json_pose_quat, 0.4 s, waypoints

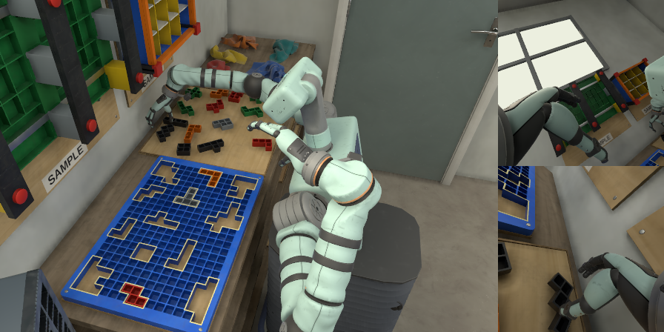R 736 -259 78, 0 0 -100, 74 68 -1, 62, tips 13 2 105, 18 77 105, 3 76 106. L 196 267 474, 66 -49 -58, -63 7 -77, 81, tips 13 10 103, 18 -89 104, 3 -90 105. Base. Camera 70 884 954, 20 -73 -65, -96 -27 2
{"right": {"position": [0.736, -0.259, 0.078], "rotation": [0.001, -0.403, -0.915, 0.003], "gripper": 0.062, "thumb": [0.013, 0.002, 0.105], "index": [0.018, 0.077, 0.105], "middle": [0.003, 0.076, 0.106]}, "left": {"position": [0.196, 0.267, 0.474], "rotation": [0.138, -0.522, 0.719, -0.438], "gripper": 0.081, "thumb": [0.013, 0.010, 0.103], "index": [0.018, -0.089, 0.104], "middle": [0.003, -0.090, 0.105]}, "base": [0.000, 0.000, 0.000]}

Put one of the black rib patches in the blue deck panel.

{"right": {"position": [0.737, -0.260, 0.043], "rotation": [0.000, -0.406, -0.914, -0.001], "thumb": [0.012, 0.002, 0.104], "middle": [0.004, 0.076, 0.106]}, "left": {"position": [0.197, 0.265, 0.474], "rotation": [0.138, -0.522, 0.719, -0.437]}}
